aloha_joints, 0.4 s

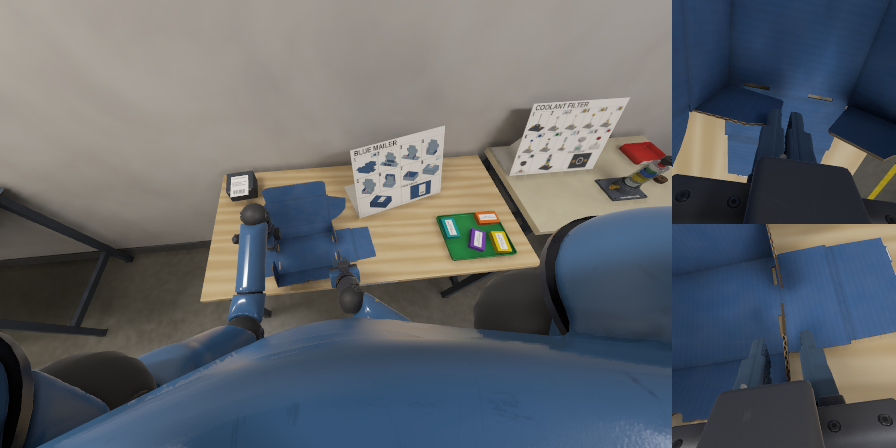R joints -46 -26 113 -39 -57 58, 377 -79 70, 74 -1 -68, 0 -100 1, 30. L joints -8 8 97 0 -105 -82, 477 159 82, 0 0 -100, -100 -1 0, 7. Torso joints 752. Base. Head -10 60. Camera 95 -12 861, 49 -9 -87, -18 -98 0
[-0.140, 0.135, 1.690, 0.004, -1.827, -1.423, 0.07, -0.802, -0.448, 1.972, -0.685, -1.001, 1.018, 0.32, 0.752, 0.000, 0.000, 0.000, -0.179, 1.050]

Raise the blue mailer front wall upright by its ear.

[-0.140, 0.134, 1.687, 0.004, -1.826, -1.423, 0.09, -0.819, -0.456, 1.966, -0.722, -0.986, 1.063, 0.32, 0.752, 0.000, 0.000, 0.000, -0.178, 1.050]
